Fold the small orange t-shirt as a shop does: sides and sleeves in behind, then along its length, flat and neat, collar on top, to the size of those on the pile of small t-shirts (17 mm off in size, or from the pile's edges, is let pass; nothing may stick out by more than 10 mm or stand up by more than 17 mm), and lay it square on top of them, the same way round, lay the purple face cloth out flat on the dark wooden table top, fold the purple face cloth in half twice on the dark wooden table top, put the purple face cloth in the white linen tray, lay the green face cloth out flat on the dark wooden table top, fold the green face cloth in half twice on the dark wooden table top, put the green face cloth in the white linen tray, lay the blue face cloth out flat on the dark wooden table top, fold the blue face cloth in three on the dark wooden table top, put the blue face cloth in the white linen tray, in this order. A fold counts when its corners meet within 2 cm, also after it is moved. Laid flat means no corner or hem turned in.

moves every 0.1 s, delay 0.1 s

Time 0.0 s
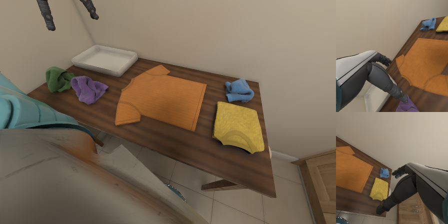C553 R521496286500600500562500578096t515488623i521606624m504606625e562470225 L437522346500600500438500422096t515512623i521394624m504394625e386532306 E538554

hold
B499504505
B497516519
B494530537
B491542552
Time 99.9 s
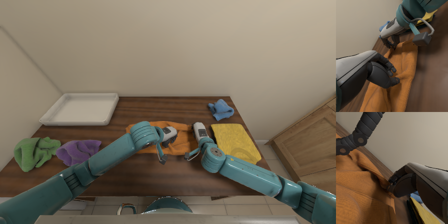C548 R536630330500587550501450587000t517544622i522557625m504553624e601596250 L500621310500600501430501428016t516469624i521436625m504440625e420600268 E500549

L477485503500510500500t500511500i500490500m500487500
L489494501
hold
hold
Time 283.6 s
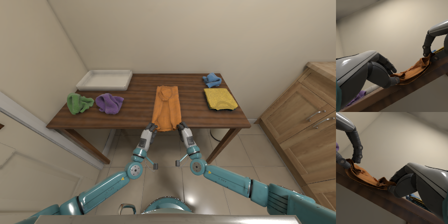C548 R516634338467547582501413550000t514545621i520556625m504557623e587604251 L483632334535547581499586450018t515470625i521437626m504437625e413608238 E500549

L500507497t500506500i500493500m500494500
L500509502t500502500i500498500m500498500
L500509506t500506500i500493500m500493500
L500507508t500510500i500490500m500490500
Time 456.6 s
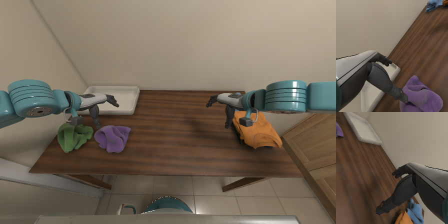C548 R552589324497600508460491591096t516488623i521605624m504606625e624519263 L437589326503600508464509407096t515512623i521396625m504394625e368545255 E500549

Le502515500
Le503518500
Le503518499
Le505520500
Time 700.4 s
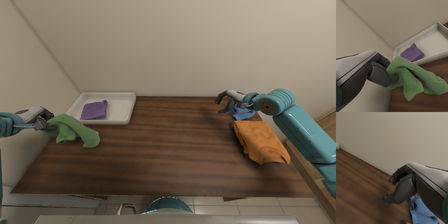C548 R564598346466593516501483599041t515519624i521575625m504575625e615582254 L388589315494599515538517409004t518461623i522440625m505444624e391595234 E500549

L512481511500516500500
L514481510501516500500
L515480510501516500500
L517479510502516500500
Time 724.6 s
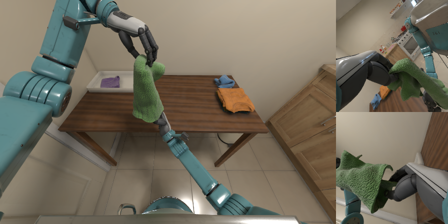C548 R477586329425433502495508600022t515529624i521565625m504567625e551611244 L484538336532594488412534533001t519459623i522441626m504445624e424544303 E500549

Rt500502500i500499500m500499500
Rt500504499i500497499m500498499
Rt500508497i500494498m500496499
Rt501515494i500489496m500494498
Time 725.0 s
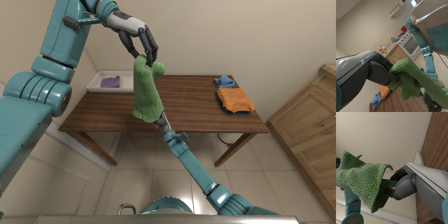C548 R477586329425433502495508600011t516535623i521560624m504564624e551611244 L484538336532594488412534533001t519459623i522441626m504445624e424544303 E500549

hold
Rt501510497m500497499
hold
Ri499493498m500498500
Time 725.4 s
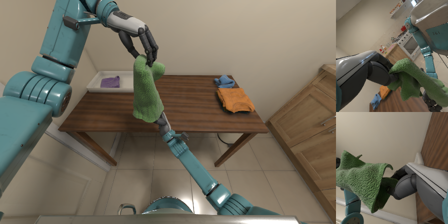C548 R477586329425433502495508600001t516541621i521556623m504559623e551611244 L484538336532594488412534533001t519459623i522441626m504445624e424544303 E500549

Rt501510496i499492497
Ri499491497m500498500
hold
Rt501511496i499491497
Rm500499500
Ri499490497
Rm500498500
Rt501512496
Ri500490496
Rt502513495i500489496m500498499
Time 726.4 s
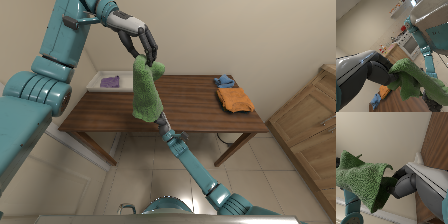C548 R477586329425433502495508600000t516542623i521556625m504555623e551611244 L484538336532594488412534533001t519459623i522441626m504445624e424544303 E500549

Rt501513495
hold
R501500500
R507501501500498498500t501514495 L500502500500499500500
R514503502501495495500e521500507 L499505500500497500500
R523504503503491491500i500488496m501498500e533498512 L499509500500494500500
R528505504504488489500t501514494m501497499e540495517 L499511500500493500500
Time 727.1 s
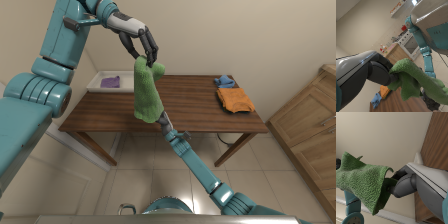C548 R481587329422437498491508599000t516542623i521556625m504555623e559610247 L484540336532594489411534530001t519459623i522441626m504445624e422546303 E500549

R530504504504487488500i499487495e543491520 L499512500500492500500
R529503504503486488500m500497499e540488521 L499512500500492500500i498515495
R527502504503486488500e536486521 L498511499500492500500
R525502504504487488500e530485521 L498511499500492500500
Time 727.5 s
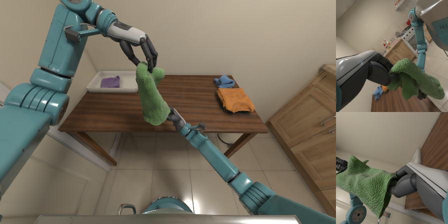C548 R493590330415452479473506596000t516542623i521556625m505555624e576606255 L483545336533594493408534520001t518459623i521441626m504445624e417552300 E500549

R523501504504487488500e525484521 L499512500500492500500m500504498
R521500504504487488500 L499511500500492499500t500484494
R519499504504488488500 L499511499500491500500
R517498504505489487500 L499511499500491500500
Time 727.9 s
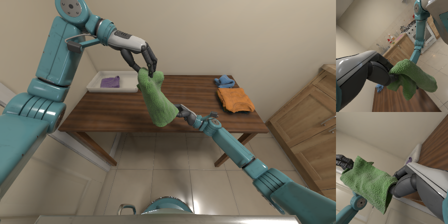C548 R502590331413468461457507590000t516542623i521555625m504555624e586598264 L483549336534594497406534508001t517459623i521441626m504445624e412557297 E500549

R515497503507491486500 L499511499500492500500i499515494
R514495503510493486500 L498510500500492500500
R513494502511495487500 L498510500500491500500
R512492502511495487500 L499510500500491500500
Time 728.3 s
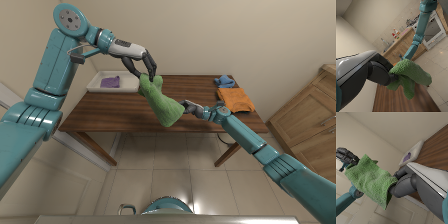C548 R509590332415491449448507585000t516542623i521556625m504555624e593590271 L482554336534594502406534496001t516459623i520441626m504445624e409562294 E500549

R511491502511495486500 L499510499500491500500
R510490502511495486500 L499509499500491500500
R509490502511495486500 L499509499500491500500
R508488501511495486500 L499510500500491500500
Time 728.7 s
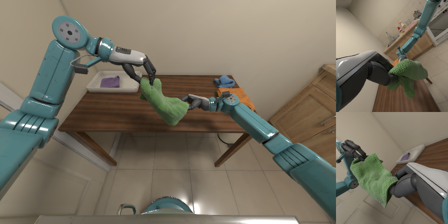C548 R513587332419516443443505582000t516542623i521556625m504555624e598582276 L482558336533594506407534484001t516459623i520441626m504445624e405565291 E500549

R507487502511495486500 L499510500500491500500
R506486502510495486500 L499510499500491500500
R505485501510497487500 L500510499500491500500
R505484500510499488500 L500511499500490499500
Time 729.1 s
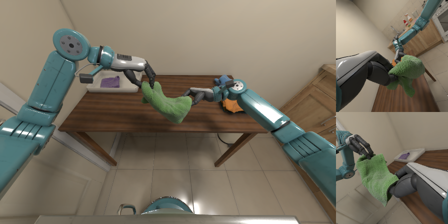C548 R516583333428537442439505579000t516542623i521556625m504555624e601575279 L482561336532594510410534474001t516459623i520441626m504445624e403568289 E500549

R505480500510504489500e515478501 L502511499500489499500
R504475500510507491500e518477498 L502511498500488500500
R503469500510509492500 L504512498500488500500m501505498
R503465500510509492500 L505512498500488500500
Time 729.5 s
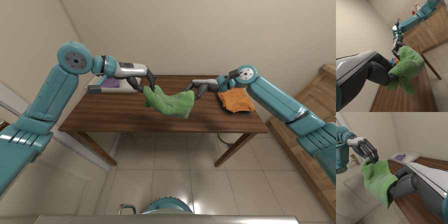C548 R518576333433556452443503582000t516542623i521556625m504555624e606566280 L482566336531594515415534460001t515459623i520441626m504444624e401571285 E500549

R503460500510509492500 L506513497500488500500
R502459499509509492500 L506512497500488500500
R501465499507507494500 L506510498500490500500
R500474500505505496500 L505507499500493500500
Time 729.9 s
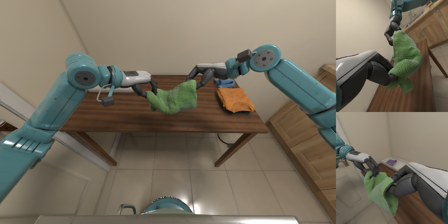C548 R520560334435570469455497589000t516542623i521556625m504555624e611555280 L484571335528594520424534445001t515459623i521442626m504444624e401575283 E500549

R500486500503503497500 L503504499500496500500
hold
hold
hold
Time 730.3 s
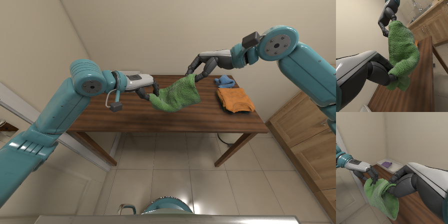C548 R520554334438574476459494591000t516542623i521556625m504555624e611551282 L486573335527594522428535440001t515459623i521442626m504444624e402577282 E500549

hold
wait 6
L500501500t502487494i500512495m500504498
Lt501496498i500505497m500500499
Lt501506501i500498500m500495501
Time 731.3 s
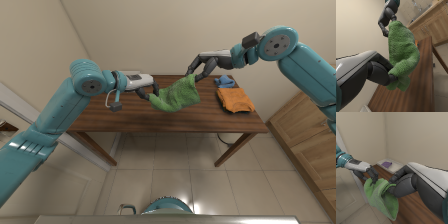C548 R520554334438574476459495591000t516542623i521556625m504555624e611551282 L486573335527594522428535440002t515460623i521442626m504444624e402577282 E500549

Lt500509501i500496500m500494501
Lt500509501m500494501
Lm500497501
Lt500501500m500499500
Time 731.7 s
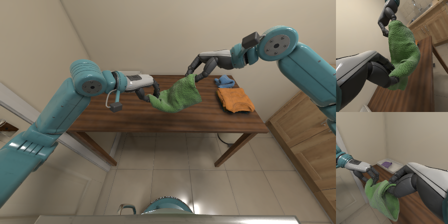C548 R520554334438574476459495591000t516542623i521556625m504555624e611551282 L486574335527594522428534440016t515469624i521438625m504438625e402577282 E500549

hold
Lt500504500i500495500m500496500
Lm500495500
hold
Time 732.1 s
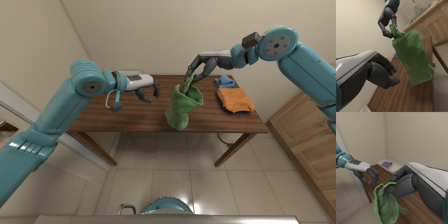C548 R520554334438574476459495591000t516542623i521556625m504555624e611551282 L486573335527594522428534440021t515471624i521435625m504435625e402577282 E500549

Lt500501500i499500500m501500500
L498499499t500505500i500495500m500495500
L496498498t500506500i500494500
L496498498m500495500
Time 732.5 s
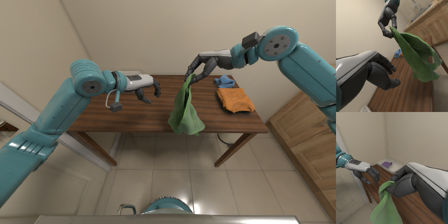C548 R520554334438574476459495591000t516542623i521556625m504555624e611551281 L485573335527594522428534440030t515475624i521431625m504431625e401576282 E500549

L498499498i500498500
hold
L500500500
hold
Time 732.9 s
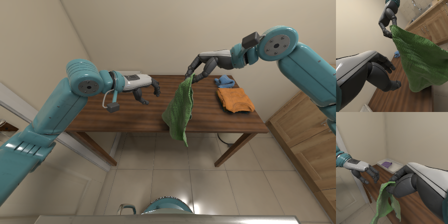C548 R520554334438574476459495591000t516542623i521556625m504555624e611551282 L484573334527594522428534440036t515479624i521428625m504427625e401576282 E500549

hold
hold
hold
hold
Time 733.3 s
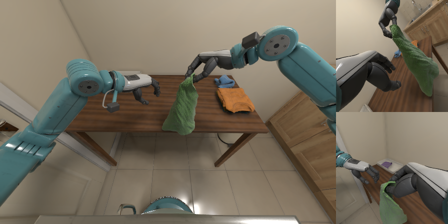C548 R520554334438574476459495591000t516542623i521556625m504555624e611551282 L484573334527594522428534440037t515479624i521428625m504427625e401576282 E500549

hold
R500499500
R499495499501501500500 L497498499t501506500i500494500m500494500
R499489497501502500500 L492497497t501511500i500490500m500490500
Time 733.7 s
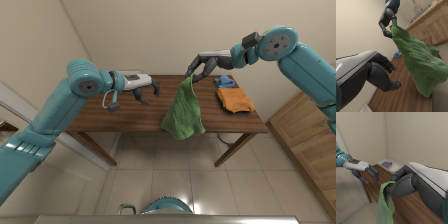C548 R520553334437574476459494591000t516542623i521556625m504555624e611551282 L484573334527594522428534440037t515479624i521427625m504427625e400576281 E500549

R498484496502504499500 L487495495i500491500
R497481495502505499500 L484496494
R497480495503505499500 L482497493t500502500
R498482495503505499500 L482500492501500499500
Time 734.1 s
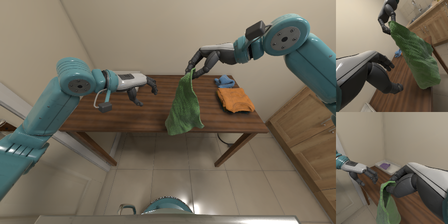C548 R519547332437576482464492593000t516542623i521556625m504555624e612547282 L479571332527594522428535440057t515489624i521418625m504418626e395575278 E500549

R498484495503505499500 L482503492502500497500
R498486495503505499500e501488500 L482505491503500495500
R497487496503504499500 L481508491504500495500
R498488497502504499500 L481510491504500496500
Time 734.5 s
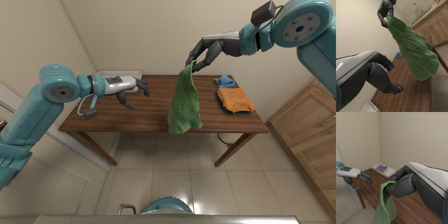C548 R518541331437577489470489595000t516542623i521556625m504555624e612544282 L472572329530592525429539441057t515490624i521417625m504417626e389576271 E500549

R499492498502503500500 L485510493504500496500
R499495498502502500500 L489508495
L494504497501500499500
R500499500
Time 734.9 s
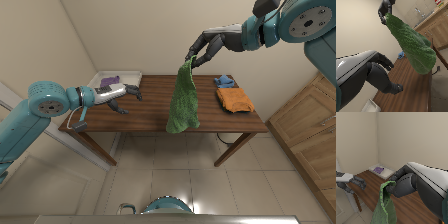C548 R517537330437578495475486596000t516542623i521556625m504555624e612541283 L465576326535589529432546444057t515490624i521417625m504417626e381576258 E500549

hold
hold
hold
hold
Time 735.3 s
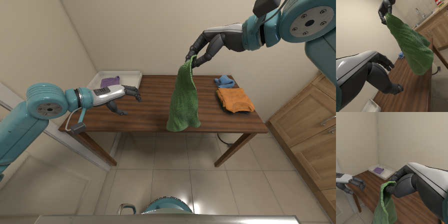C548 R517537330438578495474486596000t516542623i521556625m504555624e612541283 L465576326535589530432546444057t515490624i521417625m504417626e381576258 E500549

hold
L500501501
L500501501500500499500
hold
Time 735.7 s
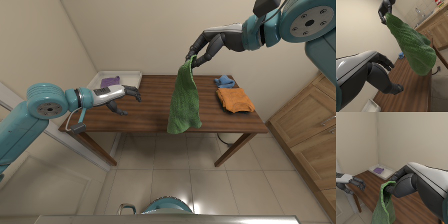C548 R517537330437578495474486596000t516542623i521556625m504555624e612541283 L465576327535589530432546444057t515490624i521417625m504417626e381576258 E500549

hold
hold
hold
hold
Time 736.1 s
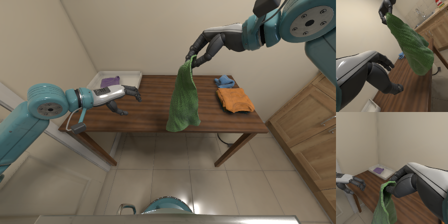C548 R517537330437578495474486596000t516542623i521556625m504555624e612541283 L465576327536588530432547444057t515490624i521417625m504417626e381577258 E500549

hold
hold
hold
hold
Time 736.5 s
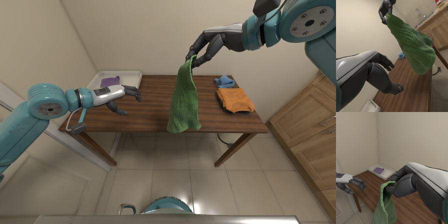C548 R517537330437578495474486596000t516542623i521556625m504555624e612541283 L465576327536588530432547444057t515490624i521417625m504417626e381577258 E500549

hold
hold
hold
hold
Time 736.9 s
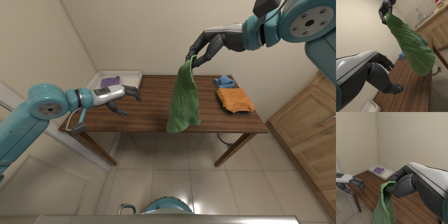C548 R517537330437578495474486596000t516542623i521556625m504555624e612541283 L465576327536588530432547444057t515490624i521417625m504417626e381577258 E500549

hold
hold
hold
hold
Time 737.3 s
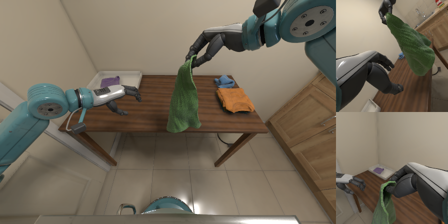C548 R517537330437578495474486596000t516542623i521556625m504555624e612541283 L465576327536588530432547444057t515490624i521417625m504417626e381577258 E500549

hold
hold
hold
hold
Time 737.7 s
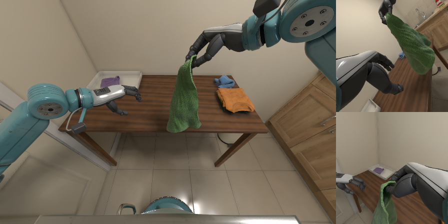C548 R517537330437578495474486596000t516542623i521556625m504555624e612541283 L465576327536588530432547444057t515490624i521417625m504417626e381577258 E500549

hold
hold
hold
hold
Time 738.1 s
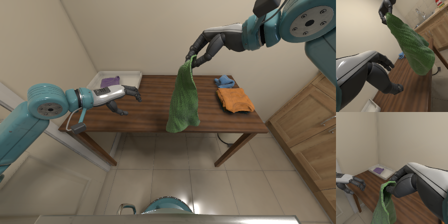C548 R517537330437578495474486596000t516542623i521556625m504555624e612541283 L465576327536588530432547444057t515490624i521417625m504417626e381577258 E500549

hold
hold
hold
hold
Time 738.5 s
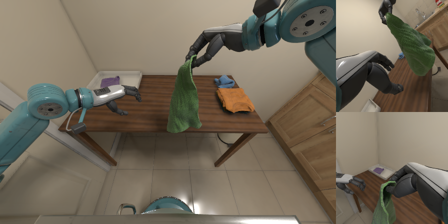C548 R517537330437578495474486596000t516542623i521556625m504555624e612541283 L465576327536588530432547444057t515490624i521417625m504417626e381577258 E500549

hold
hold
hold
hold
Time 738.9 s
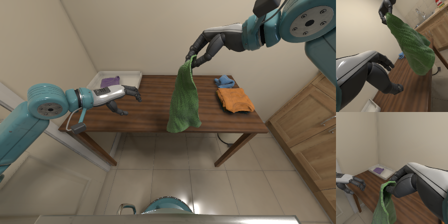C548 R517537330437578495474486596000t516542623i521556625m504555624e612541283 L465576327536588530432547444057t515490624i521417625m504417626e381577258 E500549

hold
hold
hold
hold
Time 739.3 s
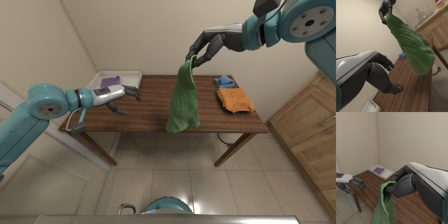C548 R517537330437578495474486596000t516542623i521556625m504555624e612541283 L465576327536588530432547444057t515490624i521417625m504417626e381577258 E500549

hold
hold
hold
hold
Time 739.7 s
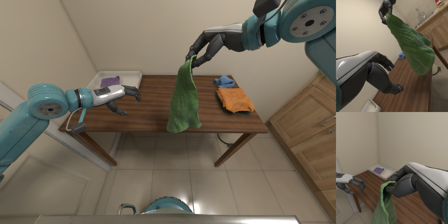C548 R517537330437578495474486596000t516542623i521556625m504555624e612541283 L465576327536588530432547444057t515490624i521417625m504417626e381577258 E500549

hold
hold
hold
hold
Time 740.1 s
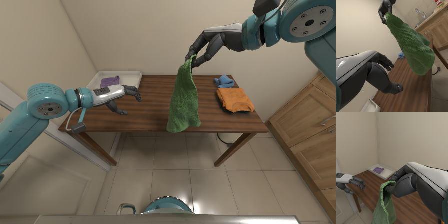C548 R517537330437578495474486596000t516542623i521556625m504555624e612541283 L465576327536588530432547444057t515490624i521417625m504417626e381577258 E500549

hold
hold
R501500501500503498500 L501502500498500498500
R503499503500507497500 L501504501495499495500
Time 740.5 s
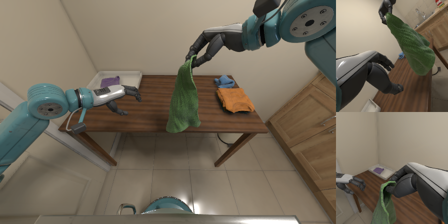C548 R517538330438578496476486596000t516542623i521556625m504555624e611541283 L465577327537588529432547443057t515490624i521417625m504417626e381577258 E500549

R505499504500511495500 L502506502492499491500
R507500505500513494500 L502508503491499489500
R508500506500514493500 L502509503490498488500
R508499507500515493500 L502509503489498488500
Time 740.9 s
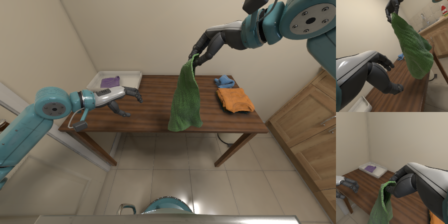C548 R520538333445583506492488599000t516542623i521556625m504555624e610537284 L467580327549585518440548436057t515490624i521417625m504417626e383580256 E500549

R508498506500515494500 L502509503489498488500
R508499506500515494500 L502509504490498488500
R508500506500514493500 L503509504490498487500
R508500506500514493500 L503509503489499487500
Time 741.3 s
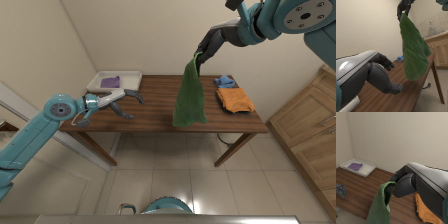C548 R524537336455588516512488599000t516542623i521556625m504555624e607532287 L468583328563577507451547427057t515490624i521417625m504417626e385584254 E500549

R507499505500515493500 L503509503489499488500
R507499505499515493500 L503509503490498488500
R508500505499514493500e489486506 L503510503491496488500
R508500506498513494500e489486505 L503510502492494488500
